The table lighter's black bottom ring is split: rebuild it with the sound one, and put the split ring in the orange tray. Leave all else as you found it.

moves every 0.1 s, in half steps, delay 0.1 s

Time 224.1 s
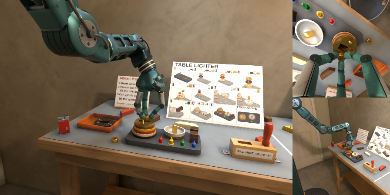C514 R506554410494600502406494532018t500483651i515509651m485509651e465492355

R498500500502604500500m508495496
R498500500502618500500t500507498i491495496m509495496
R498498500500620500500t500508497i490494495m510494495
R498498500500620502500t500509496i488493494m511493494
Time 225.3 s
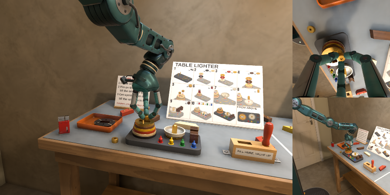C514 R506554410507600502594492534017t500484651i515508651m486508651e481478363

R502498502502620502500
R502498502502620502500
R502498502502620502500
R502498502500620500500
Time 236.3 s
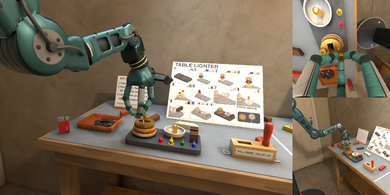C514 R501549399495600496421494439016t500484652i514508651m485509651e458500333

R512514500
R504518501
R500518500500508500500
R498512500500548500500
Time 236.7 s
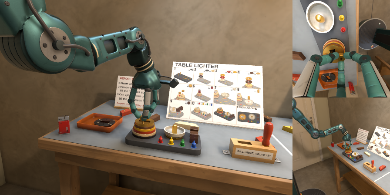C514 R503552399495600496421494440016t500484652i514508651m485509651e459499334

R498504500500592500500
R498500500500616500500
R498500500500622500500t500510495i487493493
R498500500500622500500
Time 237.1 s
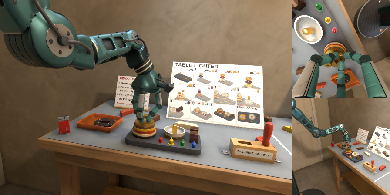C514 R503553398493600500400493497016t500484652i514508651m485509651e460495340

R498500502500624500500
R498500502498624500500
R498500502500624500500
R498500502500624500500
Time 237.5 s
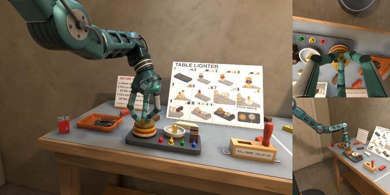C514 R503553398496600505433494574016t500484652i514508651m485509651e465486351

R500500502500622502500
R500500502500622502500
R500500502502624502500
R500500502502624502500
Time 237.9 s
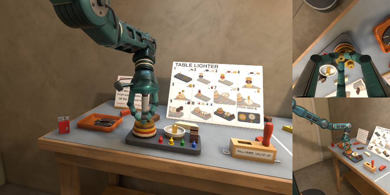C514 R503553398503600507512493599016t500484652i514508651m485509651e474474358

R502500502501622504500
R502500502501624504500
R502500502502624502500
R502500502502624502500
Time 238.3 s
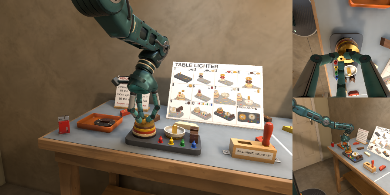C514 R503553399506600503583493555016t500484652i514508651m485509651e478475354

R502500502502622502500
R502500500502622500500
R502500500502624500500
R502500500502624500500
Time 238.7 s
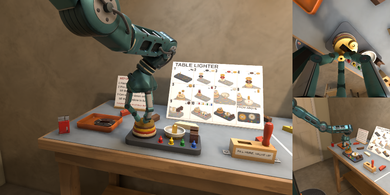C514 R503553399507600498598493484016t500484652i514508651m485509651e476484346

R502500500504624501500
R502500498502622500500
R502500498502622500500
R502500498502622498500
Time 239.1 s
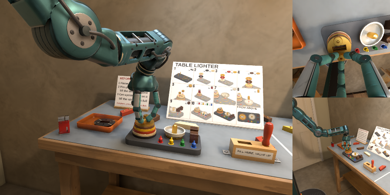C514 R503553399503600494552493415016t500484652i514508651m485509651e469494336

R500500498502616498500
R500500500502576498500
hold
hold
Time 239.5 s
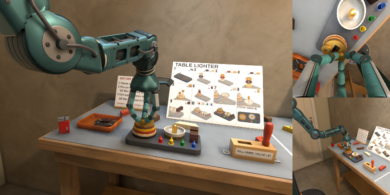C514 R503553399498600494480494402016t500484651i514508651m485509651e462499331

hold
Rt500505498i493497497m507496497
R500502500498496500500t500499500i499500500m501500500
R500502500498494500500i501500500m499500500
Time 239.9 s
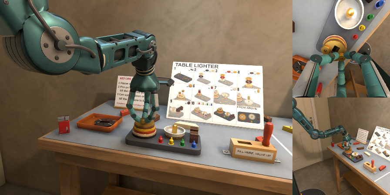C514 R503553399499600494479494402018t500483652i515508652m484509652e462499331

R500502500500484500500t500498500i501501500m499501500
R500502500500448500500t500498500i502501500m498501500
R500500500500408500500t500498500
R500498500500384500500t500498500
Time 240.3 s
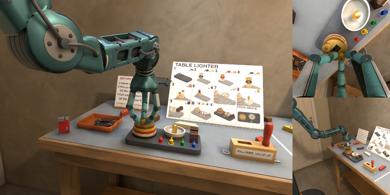C514 R503554399501600493514493401023t500480652i517510652m483510652e465498333

R500496500500378500500i502501500
R500496500500378500500t500498500i502501500m499501500
R500496500500378502500i502501500
R500498500500380502500
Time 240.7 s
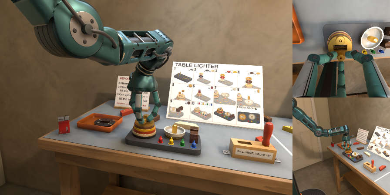C514 R503553398506600497584493446026t500478652i518511652m481511652e473490340

R500498502500380500500i501501500m499501500
R500498500500380500500
R500498500498380500500
R498498500498378500500
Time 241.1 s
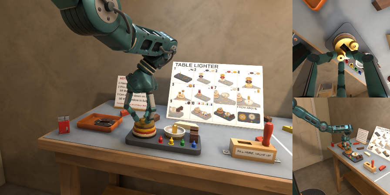C514 R503553398507600502596493527028t500478652i519511652m480511652e478479351

R498498500498378498500
R498498500500378498500
R500500500500380500500
R500500500498380500500
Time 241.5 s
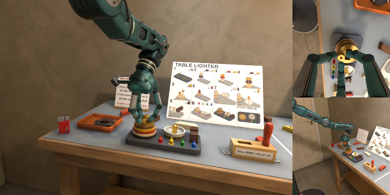C514 R503553398503600507543493590028t500478652i520511652m480511652e476473357

R500500502498380498500
R500500502498380498500
R500500500498380498500
R500500500500378498500
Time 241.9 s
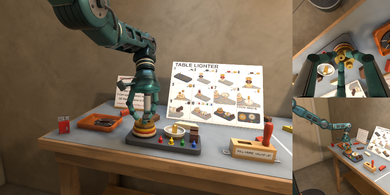C514 R503553399497600506461494592028t500478652i520511652m480511652e468482354

R500502500500378498500
R500502500500378500500
R500502500498380500500
R500504500500380498500
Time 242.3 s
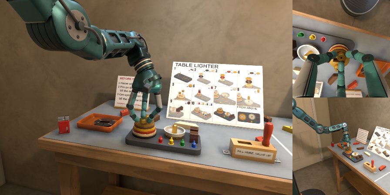C514 R503553399493600501405493531028t500478652i520511652m480511652e461492344

R500504500502380498500
R500504498502378500500
R500502500500386500500
R500502500500428498500
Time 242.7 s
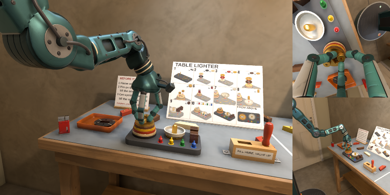C514 R503554399494600497409493458028t500478652i520511652m480511652e459498336

R500500500502470498500
hold
R500500500
Rt500501500i498499500m502499500
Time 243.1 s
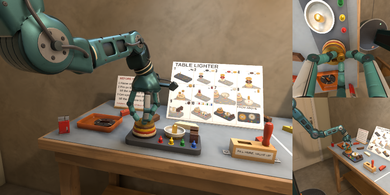C514 R503554399496600496421495439028t500478652i520511652m480511652e459500333

Rt500504500i496498500m504498500
hold
Rt500504500i496498500m504498500
Rt500501500i498499499m502499499
Rt500504498i494496497m506496497
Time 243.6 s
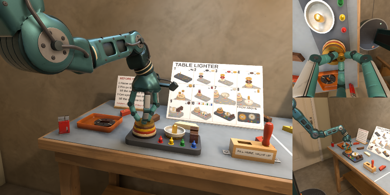C514 R503554399496600496421494439018t500483652i515509652m484509652e459499333

Rt500507497i490494495m510494495
hold
R500500500500508500500t500507497m510494495
R500500500500548502500i490494495
R500500500500592502500
R500502500500616502500t500508496m511493494
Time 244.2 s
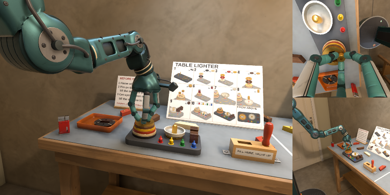C514 R503554399494600497410494457017t500483651i514508652m485509652e459498336

R498500500498622500500t500509496i488493494m513493493
R498500500498624500500i487492493m513492493
R498500500500622500500t500509496
R498500500500622500500
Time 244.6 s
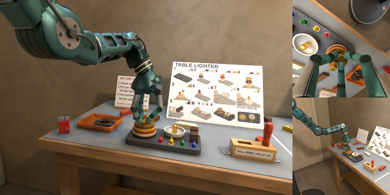C514 R503554399494600502405493530017t500484651i514508651m485509651e461493343

R498500500500624500500
R500500500500624502500
R500500500502622502500
R500500502502622502500
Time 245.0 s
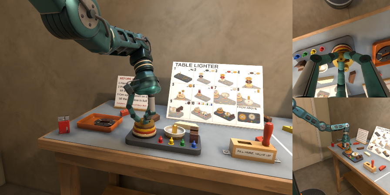C514 R503554398499600507471493595017t500484651i514508651m485508651e469480355

R500500502502622502500
R500500502501622504500
R500500502501624504500
R500500502503624505500
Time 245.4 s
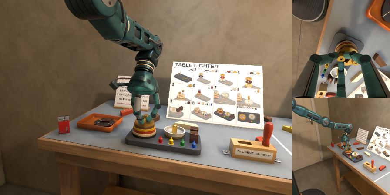C514 R503554399505600506552492585017t500484651i514508651m485508652e477471358

R500500502504624503500
R500500502504622503500
R502500502501622504500
R502502502501622504500
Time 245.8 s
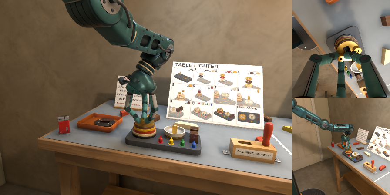C514 R503554399508600501598492516017t500484651i514508652m485508652e477481348

R502500500502624502500
R502500500502624500500
R502502500502624500500
R502500500502624500500
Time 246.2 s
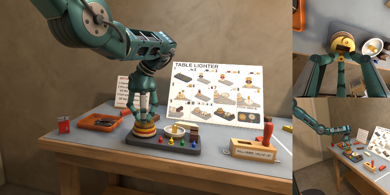C514 R503554399505600494576493435017t500483651i514508651m485508652e471492338

R500500500502622498500
R500502500502622498500
R500500500502614498500
R500500500502574498500
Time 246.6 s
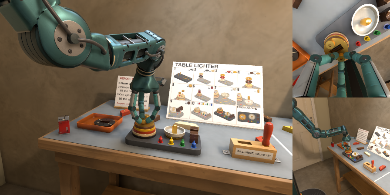C514 R503554399499600493501493400017t500483651i514508651m485508652e464498332

R500500500503532496500
hold
hold
R500500500500498500500t500507497i491494495m510493495
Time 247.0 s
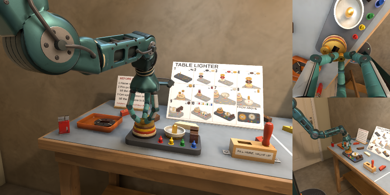C514 R503554399499600494478494403017t500483651i514508651m485508652e462499331

R500500500500496500500t500502499i497498499m503498499
R500500500500492500500t500499500i501500500m499500500
R500500500500484500500t500499500m499501500
R500500500500446500500t500498500i501501500m499501500
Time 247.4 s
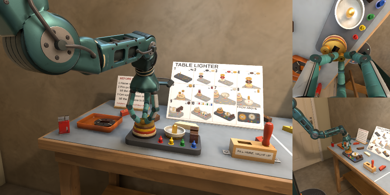C514 R503554399499600494480494402019t500482652i515509652m484509652e462499331

R500498500500406500500t500498500i502501500m498501500
R500498502500384500500
R500496502500380502500
R500496500500380502500t500499500i502501500m499501500
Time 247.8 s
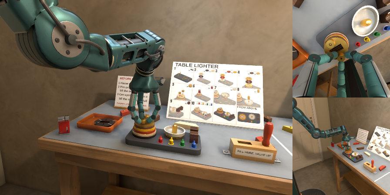C514 R503554399503600494544493411024t500480652i517510652m482510652e469495336

R502496500500380500500t500498500i502501500m499501500
R500498500502378500500
R498498502500378500500m499501500
R500500500500380500500i501501500
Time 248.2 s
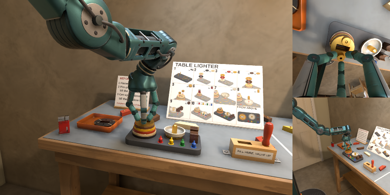C514 R503554399506600498593493464027t500478652i519511652m481511652e475488342

R500498500500380500500t500499501
R500498500500380500500
R498498500498380498500
R498500500498378498500
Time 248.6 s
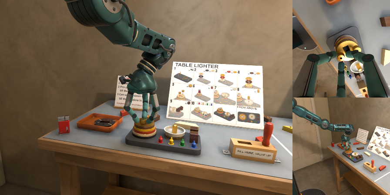C514 R503553399505600505583493555029t500477653i520511652m481511652e478473356

R498500500498378498500
R500498500500378500500
R500500500500380498500
R500500500498378498500
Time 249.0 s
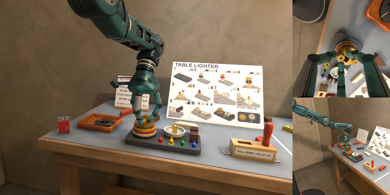C514 R503553399500600507513493599029t500477653i520511652m481511652e472476357

R500502500498378498500
R500500502500380498500
R500502500500380498500
R500502500500380498500
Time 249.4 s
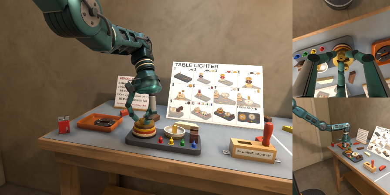C514 R503553399496600505442493581029t500477653i520511652m480511652e466485352

R500502500500378500500
R500502500500378500500
R500504500500380498500
R500504500502380498500
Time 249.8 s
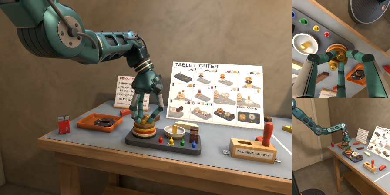C514 R503554399493600500401493510029t500477653i520511652m480511652e460494342

R500502500502388500500
R502500500502428500500
R500500500502470500500
R500502500
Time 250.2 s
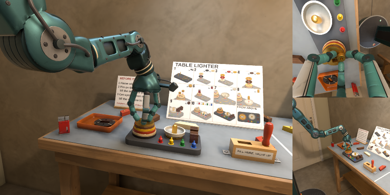C514 R503554399495600496420494440029t500477653i520511652m480511652e459499333

hold
hold
Rt500503500i498499501m502499501
Rt500505500i497498501m504498501
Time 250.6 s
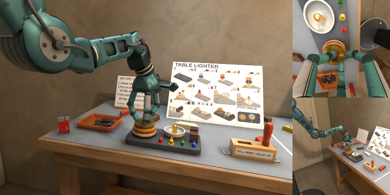C514 R503554399495600496421494439029t500477653i520511652m481511652e459499333

Rt500505500i496498500m504498500
Rt500502499i498499499
Rt500505498i493496497m507496497
Rt500508497i489494495m511494495
R500500500500508500500i490494496
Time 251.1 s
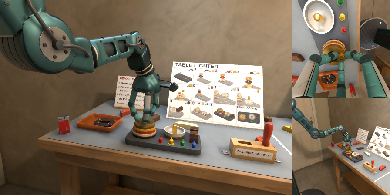C514 R503554399495600496421494440019t500483652i516509652m485509652e459499333

R498500498500548500500t500507497i490494495m511494494
R498500498500592500500t500507497
R498500500498616500500t500508496i490494495m512493494
R498500500498622500500t500510495i488493494m513492493
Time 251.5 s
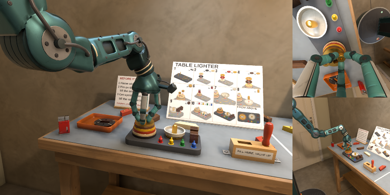C514 R503554399494600499403494477017t500483652i515508652m485509652e459497338

R498500500500622500500t500511495i487492493m514492492
R498500500500624500500
R498500500500622500500
R498498500500622502500
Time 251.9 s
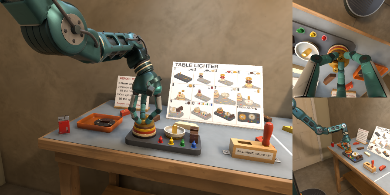C514 R503554399495600505419493559017t500484652i514508652m485508652e463488349

R498498502500622502500
R498498502500622502500
R498498502502622502500
R500498502504622503500
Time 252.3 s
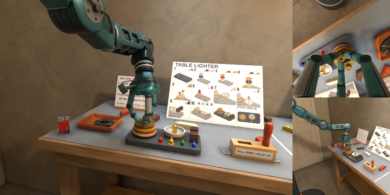C514 R503554398500600507481493598016t500484652i514508652m485508652e469479355

R500498502501624504500
R500498502501624504500
R500498502501624504500
R500498502504624503500
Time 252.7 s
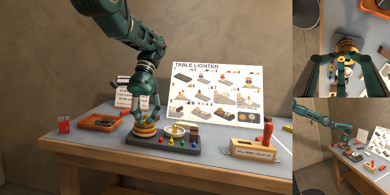C514 R503554398506600505570492571017t500484652i514508652m485508652e478473356

R502498502504622503500
R502498502504622503500
R502498502502622502500
R502498502502624502500
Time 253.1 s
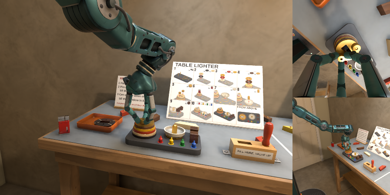C514 R503554399507600499600493494017t500484652i515508652m485508652e476485345

R502498500502624502500
R502498500504624501500
R502498500502622498500
R502498500502624498500
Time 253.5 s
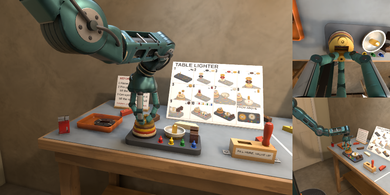C514 R503554399504600494569493428017t500484652i514508652m485508652e471492338

R502498498502622498500
R502498498502614498500
R500498500502574498500
R500498500502532498500
